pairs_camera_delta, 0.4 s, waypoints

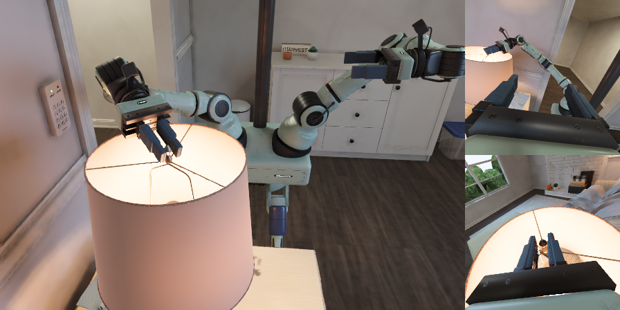R -116 -8 627, 57 70 -42, -78 31 -55, 22. L 291 -219 836, -99 -1 13, 11 -55 83, 94. Camera 1511, 1 -87 -50

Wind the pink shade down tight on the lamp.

R: position x=+0 y=+2 z=-1 rotation rx=-0.1 ry=+16.8 rz=+9.6 grip=-14 | L: position x=+0 y=+0 z=+0
